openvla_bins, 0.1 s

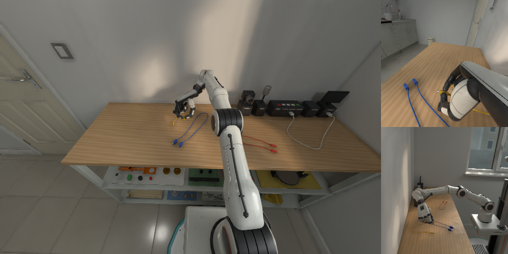R -43 -51 833, -3 97 25, -100 -4 5, 0, tips 25 52 155, 26 79 157, 9 64 89, -14 61 79, -31 59 72. Base. Camera 613, 0 -70 -71

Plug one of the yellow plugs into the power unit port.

129 128 128 128 128 128 0 128 128 128 128 128 128 128 128 128 128 128 128 128 128 128 124 114 128
